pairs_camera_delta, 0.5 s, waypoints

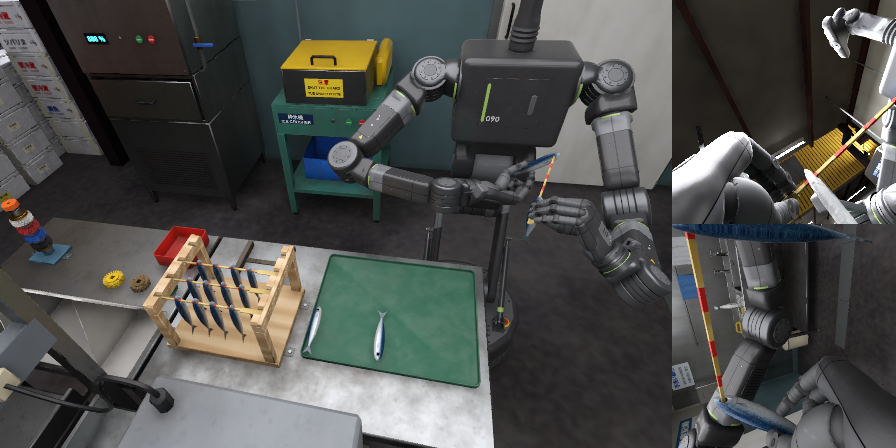R 475 -133 963, 70 -71 12, 69 71 16, 7, tips 15 32 124, 15 62 125, 7 45 62, -11 43 56, -22 42 51. L 412 -27 790, -78 -23 58, 13 85 50, 0, tips 15 -39 124, 21 -54 126, 4 -51 125, -13 -48 122, -27 -49 109. Base. Camera 876, -7 -73 -68

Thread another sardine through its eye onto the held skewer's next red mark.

R: position x=-31 y=+38 z=-34 rotation rx=-0.1 ry=+0.0 rz=+0.0 grip=-7 thumb thumb_x=+1 thumb_y=+9 thumb_z=-2 index index_x=+1 index_y=-9 index_z=-3 middle middle_x=+0 middle_y=+0 middle_z=+0 ring ring_x=+0 ring_y=+0 ring_z=+0 little little_x=+1 little_y=-1 little_z=+1 | L: position x=+0 y=+0 z=+0 grip=+1 thumb thumb_x=+0 thumb_y=-16 thumb_z=-6 index index_x=+0 index_y=+8 index_z=-3 middle middle_x=+0 middle_y=+4 middle_z=-2 ring ring_x=+0 ring_y=+1 ring_z=-1 little little_x=+0 little_y=+0 little_z=+0
